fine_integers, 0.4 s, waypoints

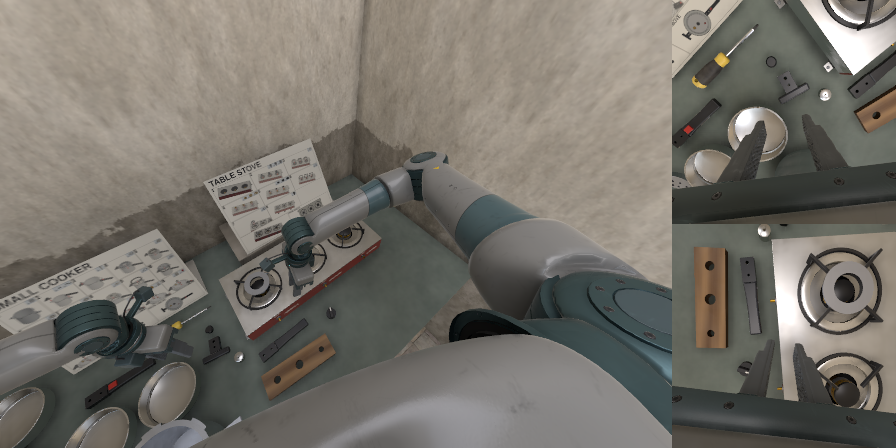R 437 -4 167, -2 19 -98, 100 9 0, 28. L 365 330 187, 0 0 -100, -26 -97 0, 53. Base. Camera 126 -25 852, 58 -22 -78, -35 -94 0
43748,-381,16744,-20180,-22096,-1964,2824,36505,32957,18654,31111,-4110,11,5336,0,0,0

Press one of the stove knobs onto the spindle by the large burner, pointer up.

40089,-5147,15093,-11776,-26216,-1669,2824,36514,32947,18678,31120,-4111,16,5336,1,-1,2
